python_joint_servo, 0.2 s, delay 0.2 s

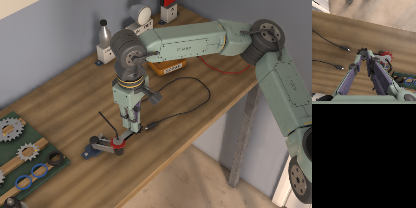R joints 56 109 -76 99 -69 100 -123, 705 -21 99, 0 0 -100, 16 99 0, 14. Torso joints 547. Camera 361 633 940, 27 -63 -72, -92 -39 0
arm.servo_j([0.972, 1.894, -1.322, 1.735, -1.204, 1.753, -2.139])
arm.gripper.move(0.014)
torso.move(0.547)

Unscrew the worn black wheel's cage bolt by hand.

arm.servo_j([1.011, 1.971, -1.376, 1.751, -1.143, 1.677, -1.245])
